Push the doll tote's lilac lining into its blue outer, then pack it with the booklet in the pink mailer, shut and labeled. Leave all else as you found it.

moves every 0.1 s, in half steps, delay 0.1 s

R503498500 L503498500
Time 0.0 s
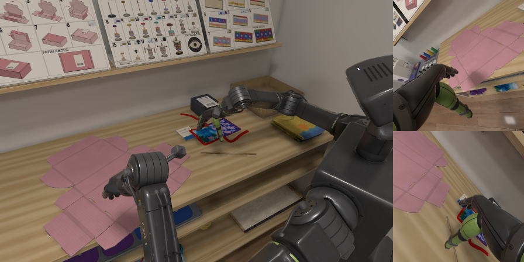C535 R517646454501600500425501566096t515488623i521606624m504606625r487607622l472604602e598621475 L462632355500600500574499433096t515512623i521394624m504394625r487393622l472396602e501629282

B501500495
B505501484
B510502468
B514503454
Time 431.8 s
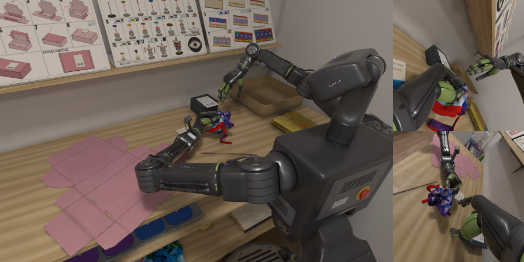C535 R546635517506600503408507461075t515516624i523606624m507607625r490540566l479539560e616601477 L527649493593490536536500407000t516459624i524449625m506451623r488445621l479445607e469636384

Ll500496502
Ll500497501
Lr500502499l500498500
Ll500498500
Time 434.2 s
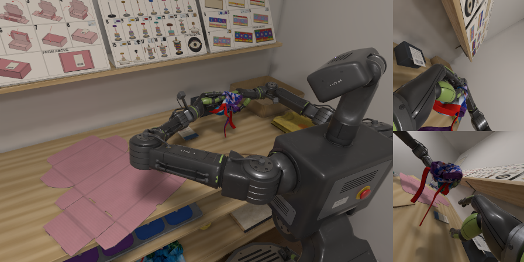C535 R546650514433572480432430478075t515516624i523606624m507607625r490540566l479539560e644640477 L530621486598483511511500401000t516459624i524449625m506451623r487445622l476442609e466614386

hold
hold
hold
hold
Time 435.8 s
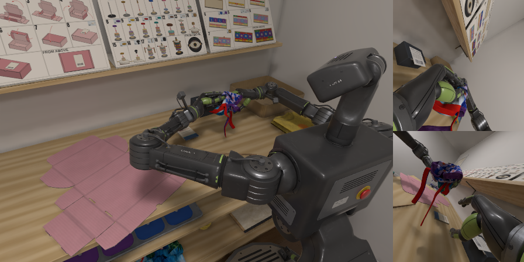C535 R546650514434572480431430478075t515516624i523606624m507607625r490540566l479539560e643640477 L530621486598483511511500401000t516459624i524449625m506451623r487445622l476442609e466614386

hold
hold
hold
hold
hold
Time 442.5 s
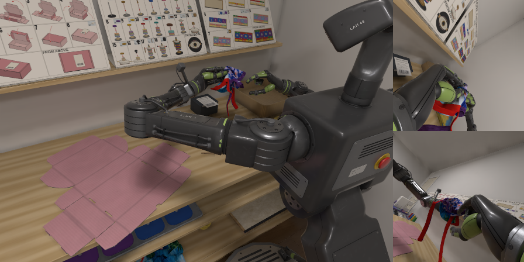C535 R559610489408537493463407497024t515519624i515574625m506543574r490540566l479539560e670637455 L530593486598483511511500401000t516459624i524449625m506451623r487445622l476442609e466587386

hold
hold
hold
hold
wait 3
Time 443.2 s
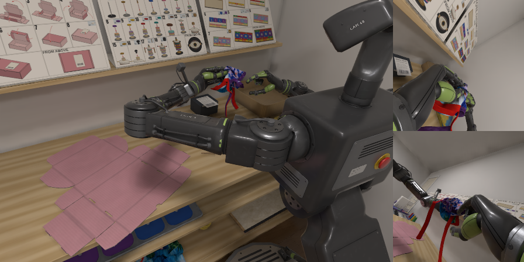C535 R559610489408537493463407497024t515519624i515574625m506543574r490540566l479539560e670637455 L530593486598483511511500401000t516459624i524449625m506451623r487445622l476442609e466587386

hold
hold
R499498498500500503500t500506500i500495500
R495496497499500508500
R491496495500500513500t500506500i500495500
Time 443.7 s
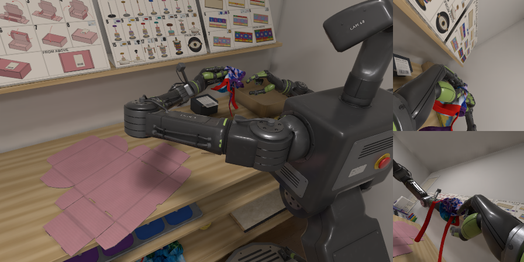C535 R558610489407536493464407498020t515522624i516572626m506543574r490540566l479539560e669639454 L530593486598483511511500401000t516459624i524449625m506451623r487445622l476442609e466587386

R488494495499500517500t500505500i500495500
R486494493498500520500t501510498i501490498m500500499r500500499l500500499
R485494492498500520500t500502500i500497500m500500501r499500500l501500500
R485496492498500520500t501510497i501490497m500500499r500500499l500500499e447540468
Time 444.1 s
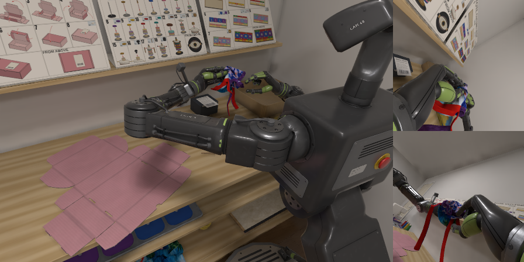C535 R555609488403523493477403499007t516531624i516563625m506543574r490540566l478539559e661646450 L530593486598483511511500401000t516459624i524449625m506451623r487445622l476442609e466587386

R486494493500500518500t499497501i499503501m500500501r500500501l500500501e446536470
R489496496499502514500
R495496497499500508500
hold
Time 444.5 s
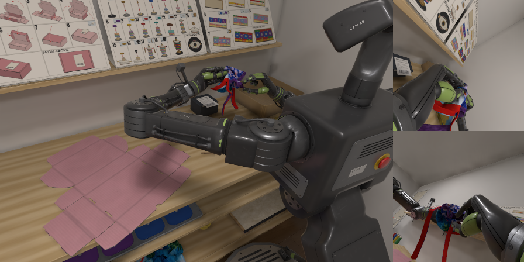C535 R552608487401512493488401499008t515531624i516564625m506543574r490540566l478539560e653651445 L530593486598483511511500401000t516459624i524449625m506451623r487445622l476442609e466587386

R502498499500500503500
L503498497
hold
hold
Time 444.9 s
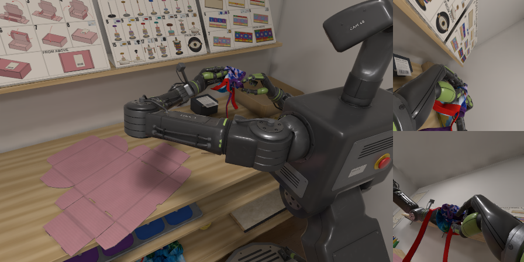C535 R552608487401510493490400500010t515529625i515565626m506543575r490540567l478539560e651652444 L530593486598483511511500401000t516459624i524449625m506451623r487445622l476442609e466587386

hold
hold
hold
hold
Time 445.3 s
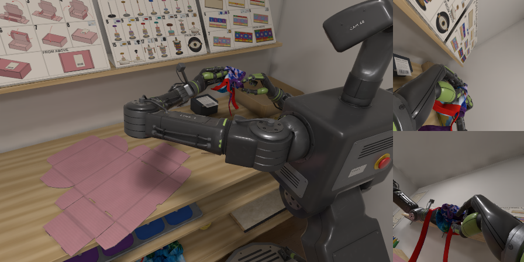C535 R552608487401510493490401500010t515529625i515565626m506543575r490540567l478539560e652652444 L530593486598483511511500401000t516459624i524449625m506451623r487445622l476442609e466587386

hold
R499500498
R496502498
R492502496
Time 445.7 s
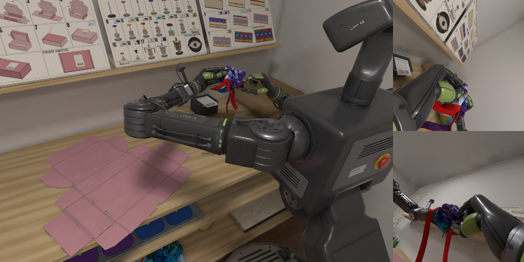C535 R552608487401510493490401500010t515529625i515565626m506543575r490540567l478539560e651652444 L530593486598483511511500401000t516459624i524449625m506451623r487445622l476442609e466587386

R489504496
R485502497
R483500496
R483498496
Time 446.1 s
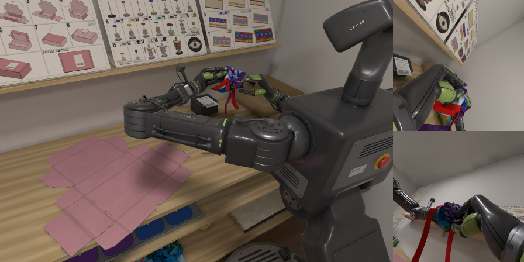C535 R548609487401510493490400500010t515529625i515565626m506543575r490540567l478539560e648652444 L530593486598483511511500401000t516459624i524449625m506451623r487445622l476442609e466587386

R483496496
R487496497
R493496498
hold
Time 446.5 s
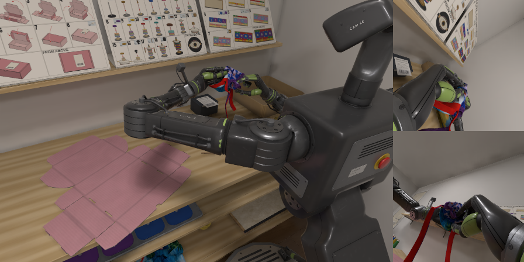C535 R545609486401510493490401500010t515529625i515565626m506543575r490540567l478539560e646652445 L530593486598483511511500401000t516459624i524449625m506451623r487445622l476442609e466587386

hold
hold
hold
hold
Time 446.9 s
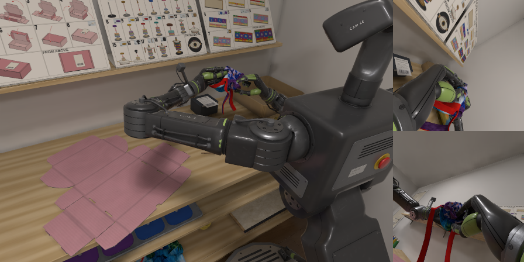C535 R545609486401510493490401500010t515529625i515565626m506543575r490540567l478539560e646652445 L530593486598483511511500401000t516459624i524449625m506451623r487445622l476442609e466587386

hold
hold
Rt500505500i500496500
Rt500506500i500495500
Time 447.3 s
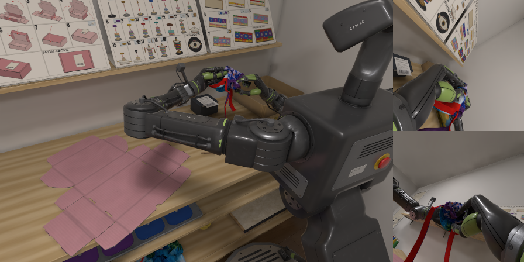C535 R545609486401510493490401500010t515529625i515565626m506543575r490540567l478539560e646652445 L530593486598483511511500401000t516459624i524449625m506451623r487445622l476442609e466587386

Rt500506500i500494500
Rt500505500i501494500
Rt500505500i501494500
Rt500505500i501494500
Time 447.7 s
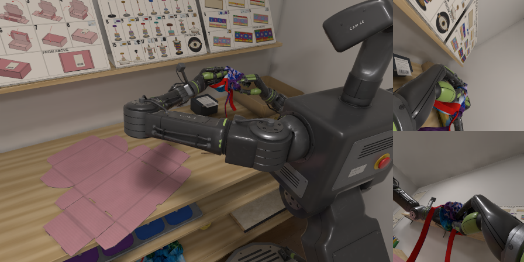C535 R545609486401510493490401500001t515535625i516559626m506543575r490540567l478539560e646652445 L530593486598483511511500401000t516459624i524449625m506451623r487445622l476442609e466587386

Rt500505500i501494500
Rt500505500i501494499
Rt500506500i501493498
Rt500506499
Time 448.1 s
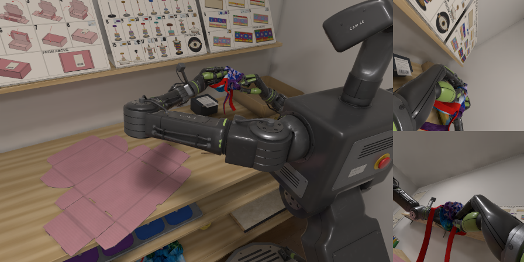C535 R545609486401510493490401500000t515540625i517552626m506543575r490540567l478539560e646652445 L530593486598483511511500401000t516459624i524449625m506451623r487445622l476442609e466587386

Rt501508498i501494498m500500499r500500499
Rt503523490i504477490m500500497r500500497l501500498
Rt505537479i507463478l501500497
Rt507543472i510457470m500500497r500500497
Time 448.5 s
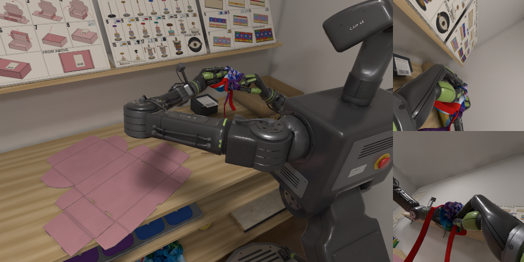C535 R545609486401510493490401500000t515542625i517552626m506543573r490540565l479539560e646652445 L530593486598483511511500401000t516459624i524449625m506451623r487445622l476442609e466587386

Rt508544473m500500497r500500497l501500497
Rm500500497r500500497
Rt512530482i505479482m500500497r500500497l501500498
Rt511527484i502489491m500500498r500500497l500500498
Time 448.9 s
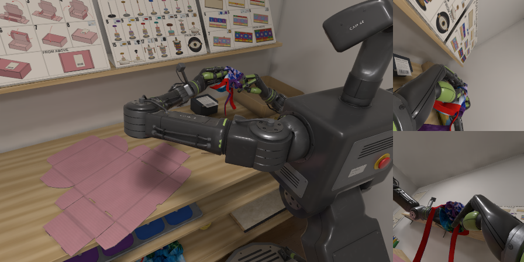C535 R545609486401510493490401500000t508558617i522525612m506547570r490540561l479539555e646652445 L530593486598483511511500401000t516459624i524449625m506451623r487445622l476442609e466587386

Rm500500498l500500498
Rm500500498r500501497l500500498
Ri504486487l500501498
Ri504485487m500499499
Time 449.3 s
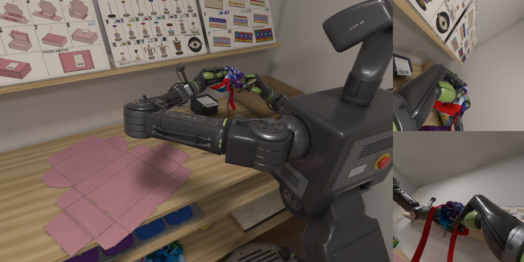C535 R545609486401510493490401500000t509560618i521527614m506550569r490540558l479539553e646652445 L530593486598483511511500401000t516459624i524449625m506451623r487445622l476442609e466587386

R506496498r499501499l500501499
R510494499t511523485i503488490r499501499l500501499
R516492500i503487488r500501499l500501499
R521490500r500502499l500501499
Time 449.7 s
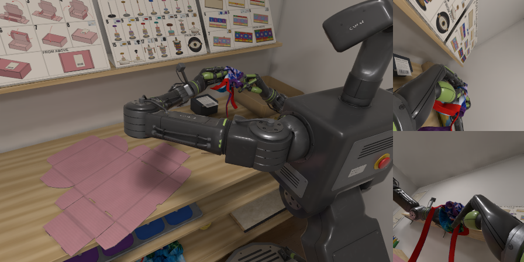C535 R546608486401510493490401500000t509562617i521527614m506552569r490541556l478541551e647652445 L530593486598483511511500401000t516459624i524449625m506451623r487445622l476442609e466587386

R524490501
R521490500t509522486i502489491e521492506
R521488500e521492506
R521488500t509521486i503489490
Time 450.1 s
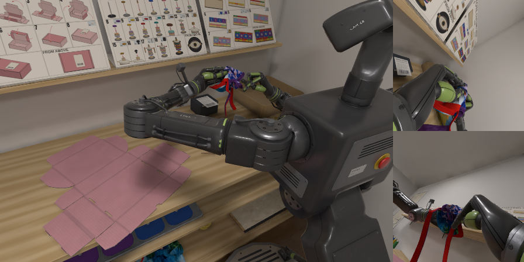C535 R550607487401510493490401500000t510562616i522525612m506552569r490543556l478542551e650651445 L530593486598483511511500401000t516459624i524449625m506451623r487445622l476442609e466587386

R521490500i503486488
R520490499t505481508i495524512m500496500r500499502l501499502
R516492500t504480508i496526513m500494502r500498505l501498505
R510496499t504482506i497523510m501494503r500498507l501498506
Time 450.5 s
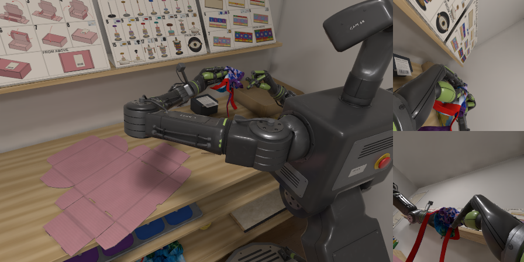C535 R554605487401510493490401500000t509560617i521529615m506551570r490543556l478541551e654651445 L530593486598483511511500401000t516459624i524449625m506451623r487445622l476442609e466587386

Rm501495502r500499506l500499505
R502498499i500511504m500497502r500499504l500500503
Rt505493502r500500503l500500502
Rt505495502i501509503
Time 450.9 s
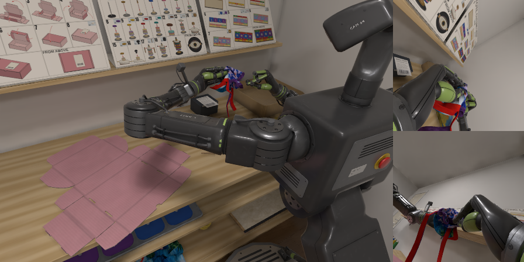C535 R555604487401510493490401500000t508548621i519542622m506544573r490540564l479539558e654651445 L530593486598483511511500401000t516459624i524449625m506451623r487445622l476442609e466587386

hold
Rt504497501i501506502m500500499r500500499
Rt504497501
Rt503497501l500500499
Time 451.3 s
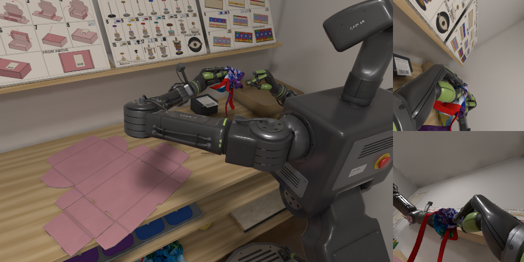C535 R555604487401510493490401500000t509547621i520543623m506543573r490541565l478539559e654651445 L530593486598483511511500401000t516459624i524449625m506451623r487445622l476442609e466587386

Ri501506502m500500499r500500499
Rr500500499
Rm500500498r500500499l501500499
Rr500500499
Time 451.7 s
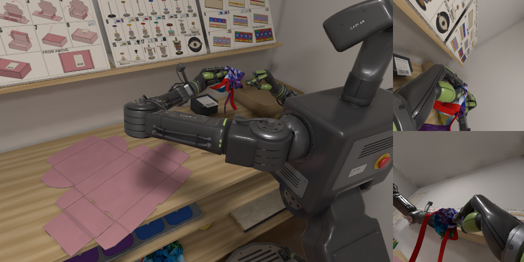C535 R555604487401510493490401500000t509547621i520543623m506543572r490541564l478539558e654651445 L530593486598483511511500401000t516459624i524449625m506451623r487445622l476442609e466587386

hold
Rt502498501i501507503r500500499
hold
hold
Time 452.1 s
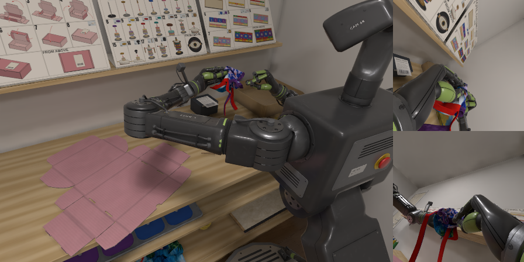C535 R555604487401510493490401500000t509547621i520543623m506543571r490540563l479539557e654651445 L530593486598483511511500401000t516459624i524449625m506451623r487445622l476442609e466587386

Rt502499500i501502501l500501499
Rm500500499r500501499
Rm500500498r500501498l500501499
Rl500500499
